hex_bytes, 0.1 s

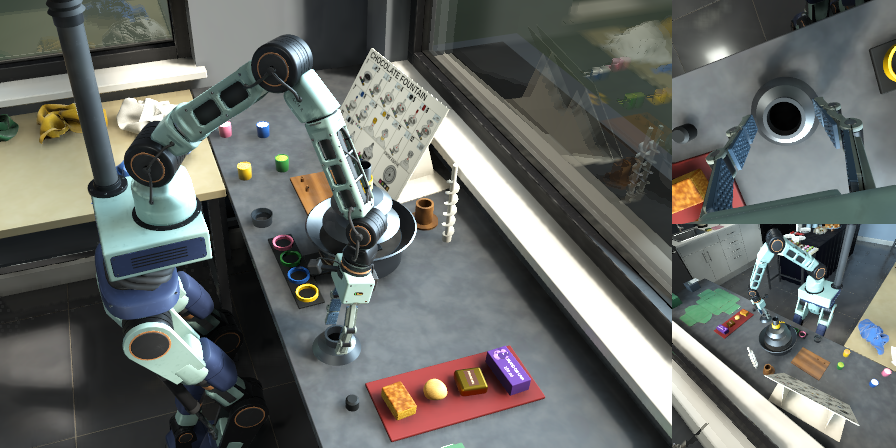R 1 1161 1104, -21 98 -5, -24 0 97, 80. Base. Camera 1971, 0 62 79, 100 0 0

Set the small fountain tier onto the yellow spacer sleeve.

800800800800800800B60800800800
